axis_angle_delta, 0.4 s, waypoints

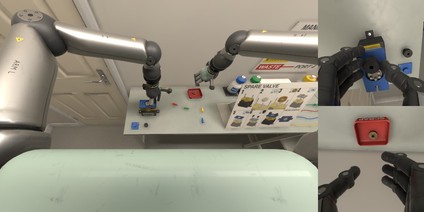R 597 -276 169, 36 -3 -93, -9 99 -6, 35, tips 0 -27 145, 23 25 146, 0 26 147, -23 25 146. L 464 29 140, 0 1 -100, -97 25 1, 24, tips 0 22 145, 23 -19 147, 0 -19 147, -23 -19 147. Base. Head 0 60. Camera 123 -1 677, 50 0 -87, 0 -100 0

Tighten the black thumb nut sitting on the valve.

right position: 0.0 0.0 0.0; rotation: -0.72 -0.69 -0.13 0.1; thumb: 0.0 0.0 0.0; index: 0.0 0.0 0.0; middle: 0.0 0.0 0.0; ring: 0.0 0.0 0.0
left position: -0.1 0.0 -0.1; rotation: 0.01 0.00 -1.00 11.7; gripper: 0.6; thumb: 0.0 -2.5 -1.1; index: 0.0 1.2 -0.4; middle: 0.0 1.4 -0.5; ring: 0.0 1.1 -0.4
base: 0.0 0.0 0.0
head: -0.1 -0.2
